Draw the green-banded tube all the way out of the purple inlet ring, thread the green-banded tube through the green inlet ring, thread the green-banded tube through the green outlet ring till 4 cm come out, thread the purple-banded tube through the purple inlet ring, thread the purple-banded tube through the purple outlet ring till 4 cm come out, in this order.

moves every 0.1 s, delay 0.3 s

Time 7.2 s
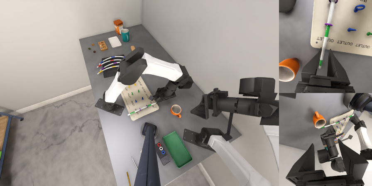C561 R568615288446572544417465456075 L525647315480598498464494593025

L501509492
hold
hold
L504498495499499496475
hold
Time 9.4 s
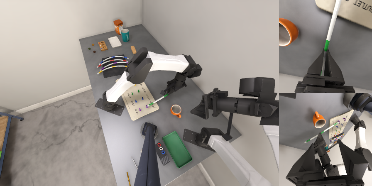C561 R568615288446572544417465456075 L549646329499600502450498586008

L484457510
hold
hold
hold
hold
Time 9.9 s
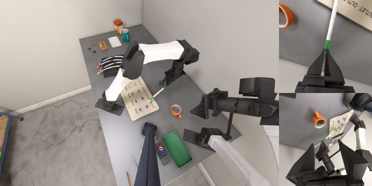C561 R568615288446572544417465456075 L546634339506600503443502582008

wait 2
L490495502499505501500
L484494506500509501500
L475491513501515502500
L466487521502520503500
L462481526503525502500
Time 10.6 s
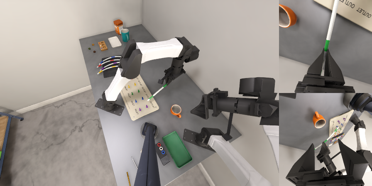C561 R568615288446572544417465456075 L545632339507600502444502583008

L458479527502528501500
L451484519497528500500
L444492509492527500500
L432499499485524501500
L425503491481522502500
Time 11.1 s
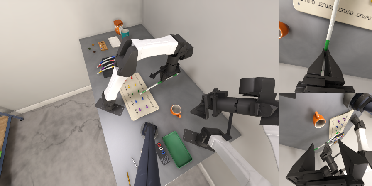C561 R568615288446572544417465456075 L535631345504600502462500592008

L423505486479520501500
L424506484480518499500
L427507483484516496500
L429508483487513493500
L428508481489510493500
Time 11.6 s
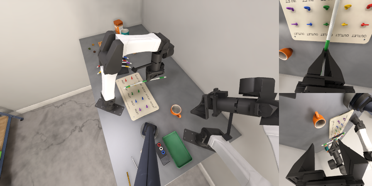C561 R568615288446572544417465456075 L507633345495598483484515597008

L428507480489508493500
L427508481490508494500
L424509482491508495500
L423511479490509496500
L425513476489509497500
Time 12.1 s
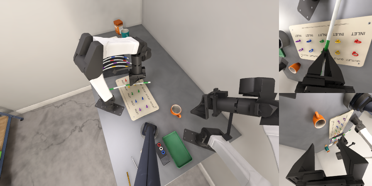C561 R568615288446572544417465456075 L479636339495595470491529595008

L432516477490510498500
L440520479491510499500
L453522482490510499500
L467523484488509499500
L482525486488508498500
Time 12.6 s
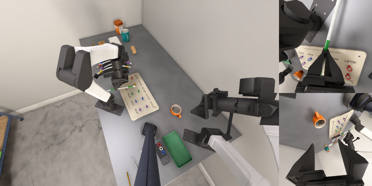C561 R568615288446572544417465456075 L456641333498592461492539592008

L496526489488506497500
L505521497493504497500
L511514505499501498500
L512508509
hold
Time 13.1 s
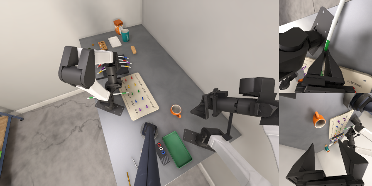C561 R568615288446572544417465456075 L447648326495584446497554584008

hold
hold
L510501506
L514500508
L518500508502499500500
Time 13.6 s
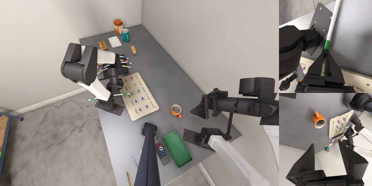C561 R568615288446572544417465456075 L448650327495584446499554584008

L520500509
L521500508
L521501506
L523501504501496499500
L526501500501495499500
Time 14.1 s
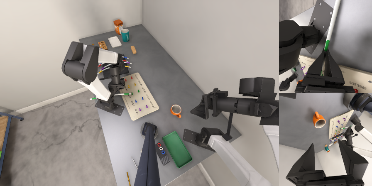C561 R568615288446572544417465456075 L451650328494585447500553585008

L528501492501492500500
L528502483501490501500
L528502479500488502500
L526502479500487502500
L520502482
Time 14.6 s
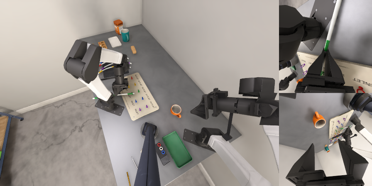C561 R568615288446572544417465456075 L457650327494585447498553585008

L514501487
hold
hold
hold
hold
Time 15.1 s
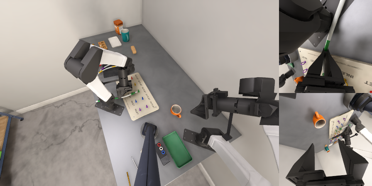C561 R568615288446572544417465456075 L464650322495585447489553584008

L504499501499500502500
L505497505499502505500
L512498508499501504500
L518500511501500501500
L522500514507498499500
L525500515513496498500
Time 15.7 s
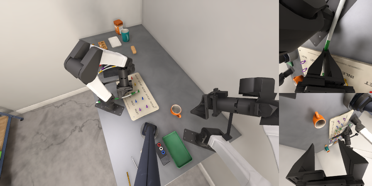C561 R568615288446572544417465456075 L464650322495584446487553584008

L530500516518494497500
L534500518522492496500
L537498520524490495500
L537498519523489495500
L531498516518490496500
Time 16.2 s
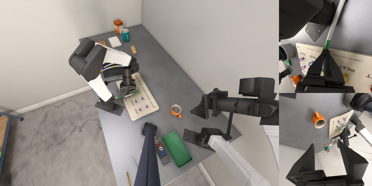C561 R568615288446572544417465456075 L470650325494588452486547587008

hold
hold
hold
hold
hold
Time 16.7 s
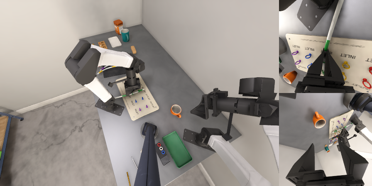C561 R568615288446572544417465456075 L478651328498595469481530593008

L509496505504499496510
L509496505504499496509
hold
hold
L507495505503500497500
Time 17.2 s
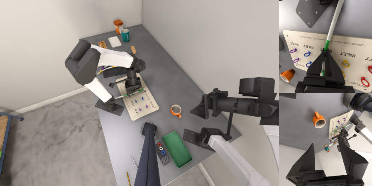C561 R568615288446572544417465456075 L479651329500596471478529593018

L503486506502501498500
L498475510501501500503
L491470520500501502500
L482469531500501504503
L469475547501499507500
L459481560502500510503
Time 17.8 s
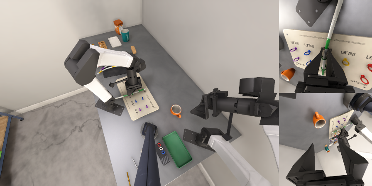C561 R568615288446572544417465456075 L480649330501596472478528593020

L453486570503500512500
L451487577505501512504
L450486581506502512500
L449486582506502512503
L449487583506502512500
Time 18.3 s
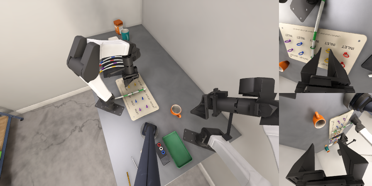C561 R568615288446572544417465456075 L472641348498597474469524592030

L450490582506502512500
L451497582506501511500
L452505582506501511500
L454514577506501510500
L457519568504501509500
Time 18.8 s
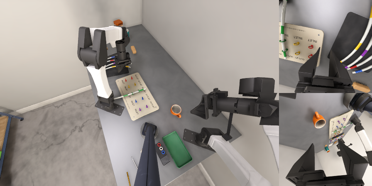C561 R568615288446572544417465456075 L458637376490598483464512592033

L464519551501501508500
L472515537
L480509523499502505500
hold
hold
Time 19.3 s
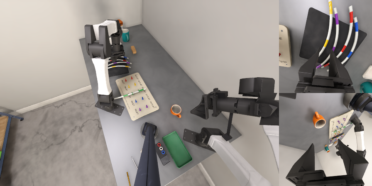C561 R568615288446572544417465456075 L445640402481598490461502592033

hold
L496512502
L498522502497502502495
L499530503
L500537504
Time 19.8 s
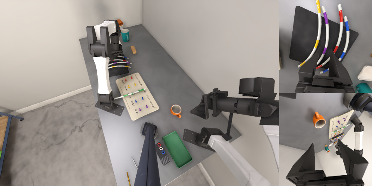C561 R568615288446572544417465456075 L441642407479597491462501592033

L500539503497502503500
L499538504
L499535504
L499532503
L499526502
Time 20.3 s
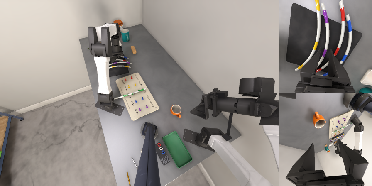C561 R568615288446572544417465456075 L442648408478597489462502593028

hold
hold
hold
L499515500499502501472
hold
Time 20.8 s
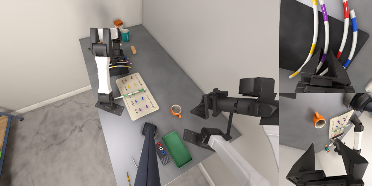C561 R568615288446572544417465456075 L442655409477597490463501593028

hold
L500515497497501500500
hold
hold
hold
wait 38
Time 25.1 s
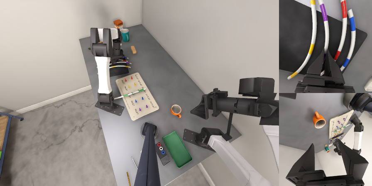C561 R568615288446572544417465456075 L441655410476597491463499593008

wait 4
L504491499500501498500
L507468499502501497500
L510450494503500496500
L513433487504500495500
L516424476506501495500
L519423463506503496500
L522430451505509496500
L525442442504516496500
L527453435502522497500
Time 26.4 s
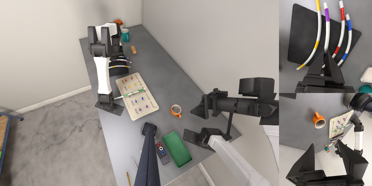C561 R568615288446572544417465456075 L443642407478597493464499593008

L529460436502527497500
L531469444503531498500
L534478453503534500500
L534488456501535502500
L535495456498536503500
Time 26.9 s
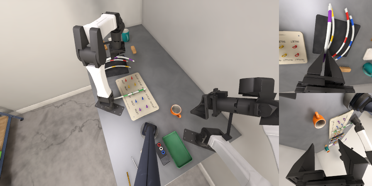C561 R568615288446572544417465456075 L453621386482598506485491599008

L535497457497536504500
L534496458498536504500
L534495459499535504500
L534495459500535504500
L530496457500535504500
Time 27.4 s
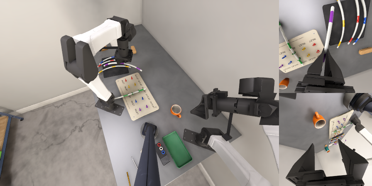C561 R568615288446572544418465456075 L467618370486598513527491596008

L527497455501534504500
L521498453502533502500
L517498451502531501500
L515498450503531500500
L515499450503531500500
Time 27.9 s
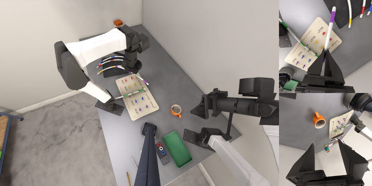C561 R568615288446572544418465456075 L480617357492598518561491579008

L519500449504531499500
L521501449504530497500
L519501446504529495500
L514501442504528493500
L508500434503527491500
